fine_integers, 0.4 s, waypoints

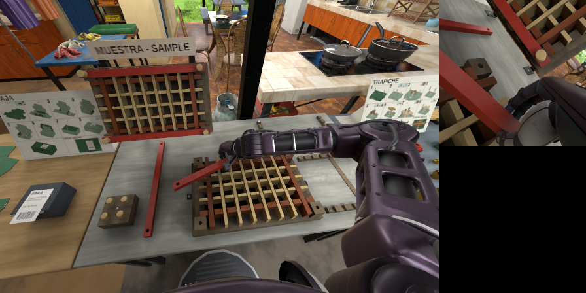R 463 -79 113, 0 0 -100, 91 42 0, 20, tips 12 23 105, 20 56 105, 5 55 106, -8 35 49, -18 34 44. Base. Camera 128 -12 600, 64 -8 -76, -12 -99 0
46256,-7897,11302,-16907,-26450,-56,2019,1234,2269,10456,1990,5559,10520,503,5538,10565,-841,3463,4853,-1836,3443,4398,0,0,0

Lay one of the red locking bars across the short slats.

48984,-13714,11273,-20750,-23657,-10,573,1201,3017,10260,1937,5158,10420,488,5093,10422,-843,3517,4792,-1799,3394,4420,15,-3,-3
